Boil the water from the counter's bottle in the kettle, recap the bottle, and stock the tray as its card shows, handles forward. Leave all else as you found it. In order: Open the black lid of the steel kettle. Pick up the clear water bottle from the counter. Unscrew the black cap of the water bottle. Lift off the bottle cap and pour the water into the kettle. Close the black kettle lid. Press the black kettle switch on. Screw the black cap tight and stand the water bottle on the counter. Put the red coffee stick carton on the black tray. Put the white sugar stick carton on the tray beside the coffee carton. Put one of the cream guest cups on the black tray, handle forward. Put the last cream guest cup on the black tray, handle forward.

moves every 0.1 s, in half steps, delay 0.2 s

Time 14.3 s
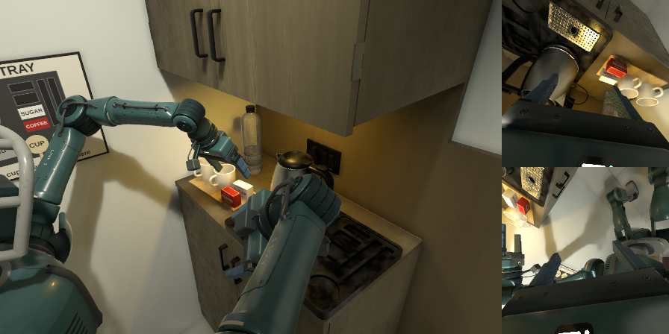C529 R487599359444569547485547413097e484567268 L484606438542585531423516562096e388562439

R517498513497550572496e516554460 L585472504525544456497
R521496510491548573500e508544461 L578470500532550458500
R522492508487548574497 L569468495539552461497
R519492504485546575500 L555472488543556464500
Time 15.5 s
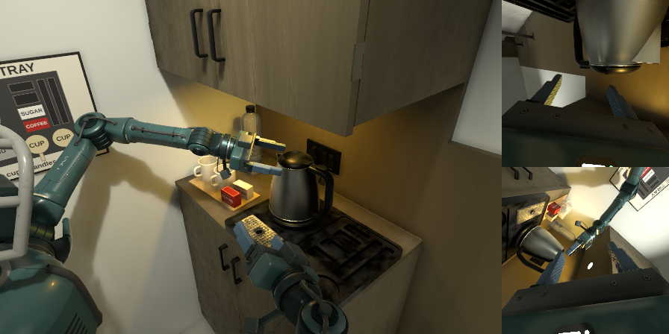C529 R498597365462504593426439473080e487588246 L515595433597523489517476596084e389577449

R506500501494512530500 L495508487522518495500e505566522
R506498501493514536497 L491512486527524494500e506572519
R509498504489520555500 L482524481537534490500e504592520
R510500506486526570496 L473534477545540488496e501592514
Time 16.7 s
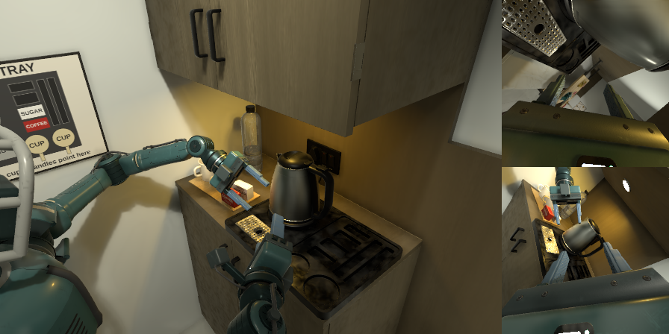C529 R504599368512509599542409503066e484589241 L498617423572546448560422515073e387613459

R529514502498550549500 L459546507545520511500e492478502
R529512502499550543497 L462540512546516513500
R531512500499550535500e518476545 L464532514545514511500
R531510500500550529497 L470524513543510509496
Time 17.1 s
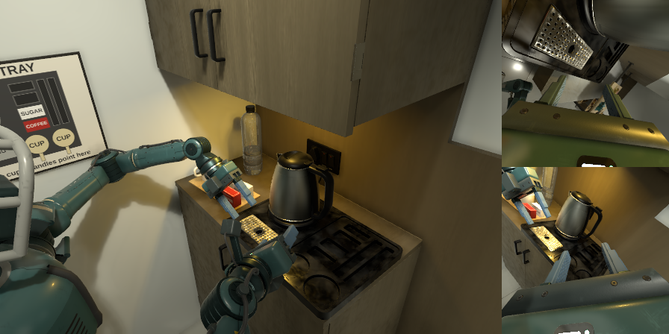C529 R510603370541525588577439481056e489596246 L488629423557570457565430472069e386611459

R526508498501550524500 L475510509542506503500
R522510499501550522497 L484496503540502497500
R518510500500548520500 L492480500539498490500
R513508501500548518500 L497468497535494484497
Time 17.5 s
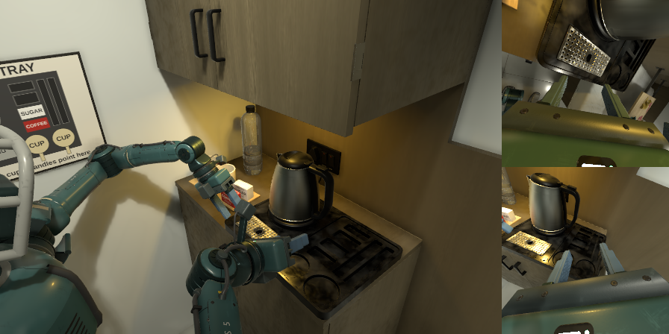C529 R516605370564536568576457452050e493591257 L481633426551583479566446447065e385606459

R508508500499546516500e504468575 L503460493535490480500
R505508503499544515495e499468574 L506454490536490478500
R504508501499546513500 L506450490536490478500
R502508502498542509500 L504454491533490481500
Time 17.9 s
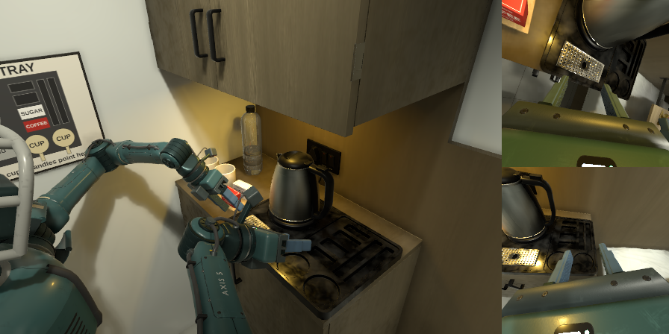C529 R519607370578546544560467427046e495585272 L481626425561579505563455437062e384601458

R500504502499524504500 L503472495518492490500
R500502500 L502492498505498497497
L500500500500500500497
hold
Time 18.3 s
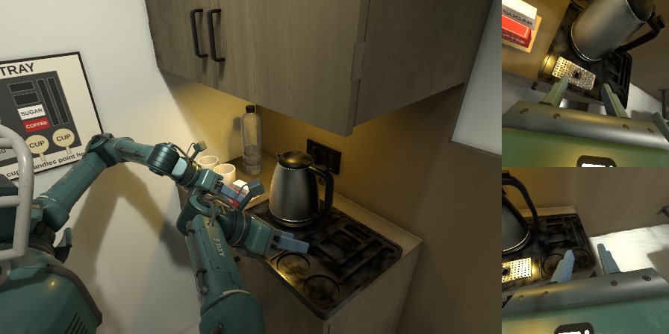C529 R519609371583551524543470415045e495581285 L482618423569569523563460433060e388595457

R500500500500500500500
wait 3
L502500500500500498500
L506494501499498496500
L511488504498496490500e498492498
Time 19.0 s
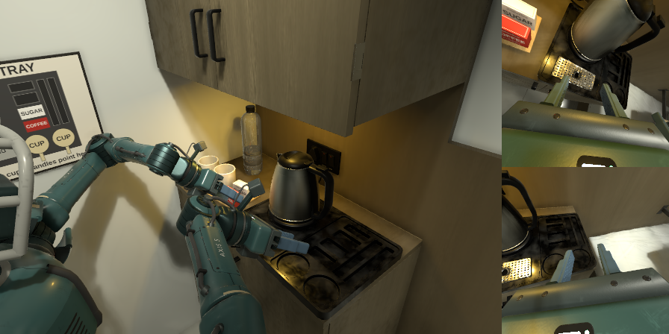C529 R519609371583551524543470415045e495581285 L482618423569569523562460433059e388595457

L519478504496494482500e496490499
L526468507493492477500e496492499
L532458505492492471500e498494498
L536448505490492463500e498494498
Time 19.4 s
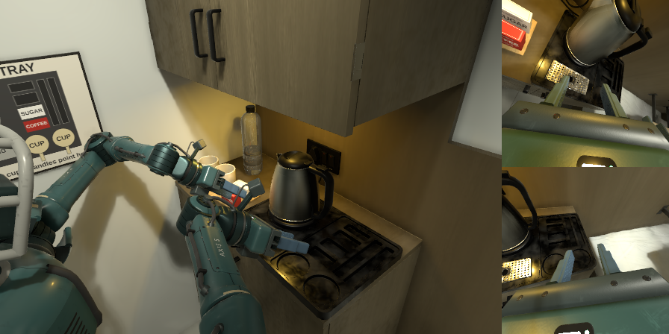C529 R519609371583551524543470415045e495581285 L485615424574563524561453436059e387594457

L540440504487492458500e498492498
L539430500484494454500e496490499
L535420492483500450500e495488497
L532416485483506450500e493486497
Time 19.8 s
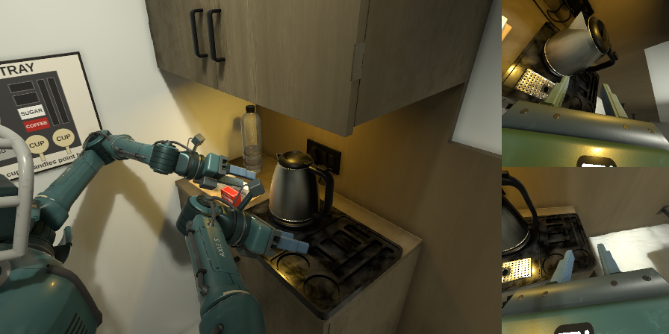C529 R519609371583551524543470415045e495581285 L493603425588542525548432445059e387593456

L526412478481512451500e493486497
L520412467481520451500e493488497
L511416457482528455500e493488497
L503426446484534463500e493488497
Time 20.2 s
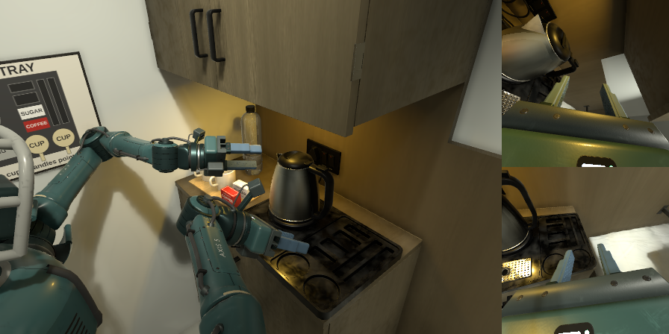C529 R519609371583551524543470415045e495582285 L500584421598509515515413453059e386590456

L495438438487538470500e493486497
L487456431491544477500e491488498
L483474428494546489500e491486496
L479496431498546500500e491486496
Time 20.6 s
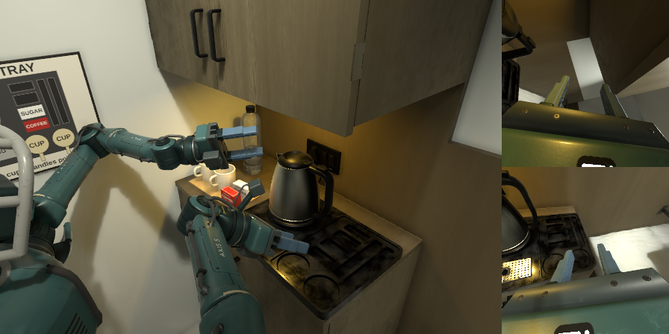C529 R519609371583551524543470415045e495581285 L500569409598483490480409464059e384587455

L478514435502544510500e491484496
L478536447507538521500e491486496
L479554461511530530500
L481566478514522536500e491486496
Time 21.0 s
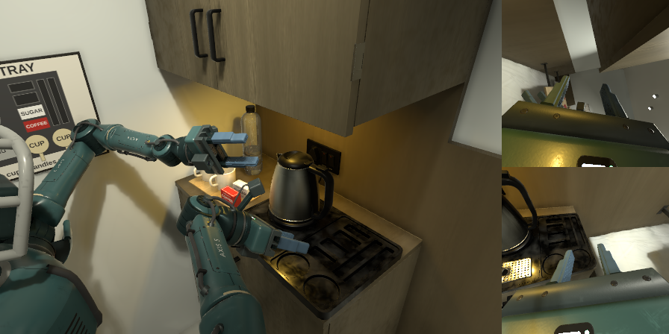C529 R519609371583551524543470415045e495581285 L496568396590482461470409472059e382583454

L484572493515512540500e491486496
L488578513515502542500e491488496
L490578531517494541500e491488496
L491572543517486541500e491488496
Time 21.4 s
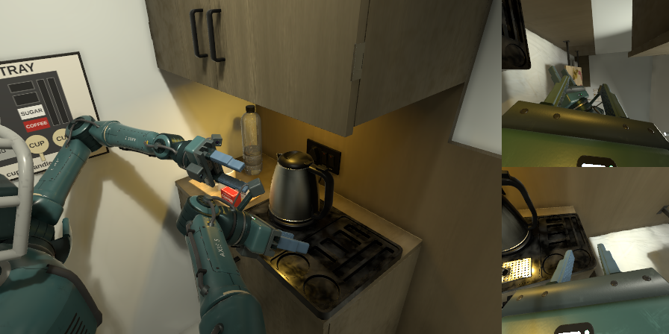C529 R519609371583550524543470415045e495581285 L492582390584509446489406467059e380580453

L493564553516480537500e493488495
L495556560515476534500e493488495
L493546563514472528500e493490495
L493538563513472524500e495490495
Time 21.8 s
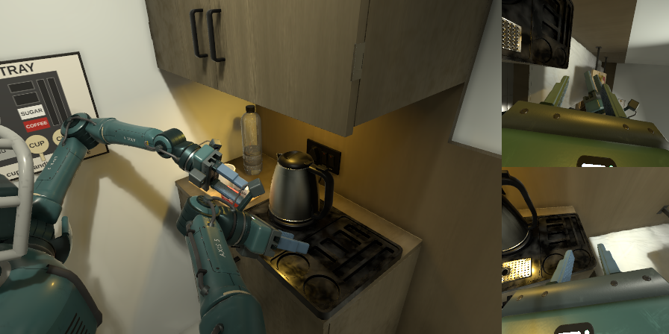C529 R519609371583551524543470415045e495581285 L491599400580543458524413456059e378578452

L492530559512472518500e495492497
L495520552509474514500e495492497
L495514544506478511500e497494497
L497510533506484507500e498496498
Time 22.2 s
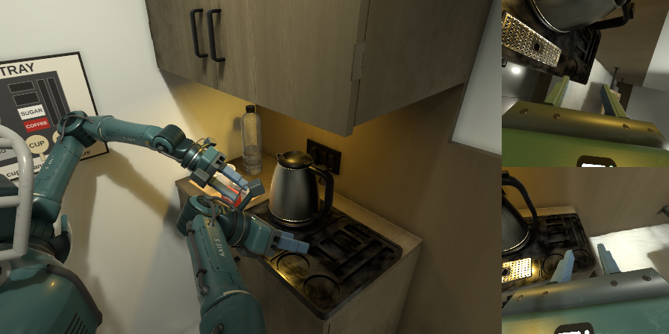C529 R519609371583551524543470415045e495581285 L489607413578559479546423456059e377576452

L497506523505490503500
L499502513502494502500
hold
hold
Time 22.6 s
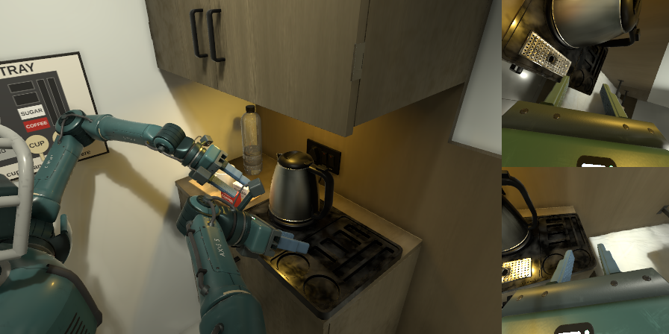C529 R519609371583551524543470415045e495581285 L488608420577563489554426459059e376575451

hold
B503497501
B510490503
B518482506
B525476509
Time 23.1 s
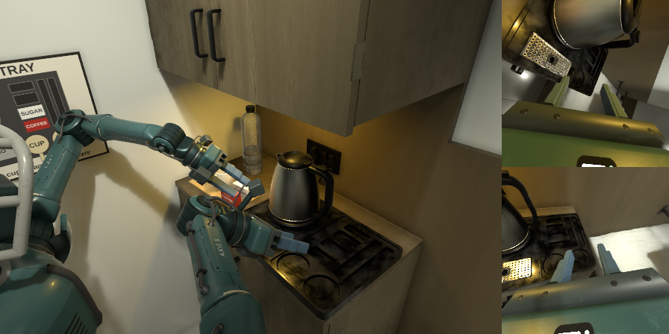C529 R519608371583550524543470415045e495581285 L488608420577563490555427460059e376575451

B530472511
B533469511
B533468511
B530471510
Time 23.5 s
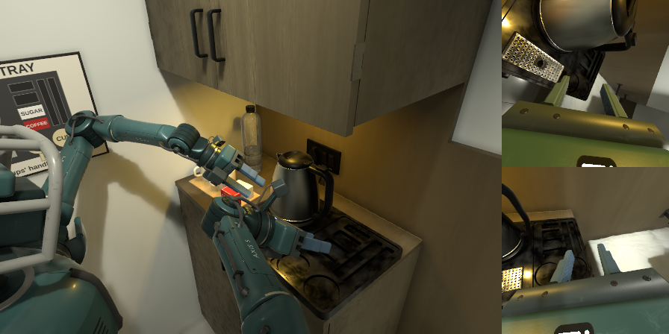C529 R532609370582550526545470416045e509581285 L500608419577563492556427461059e387575447

L498500500 B525476509
B519482507
B512489505
hold
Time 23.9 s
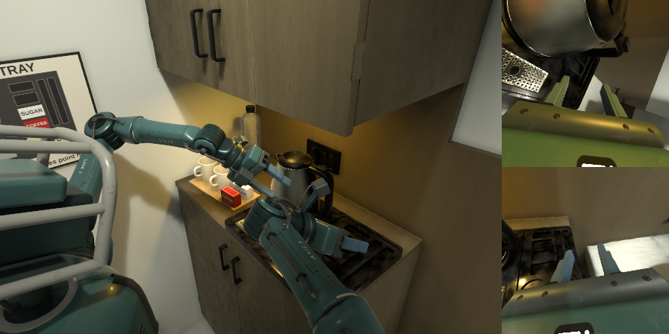C529 R547609370581551529548470417045e528581284 L514609418577563494557427462059e401575443

hold
hold
hold
hold
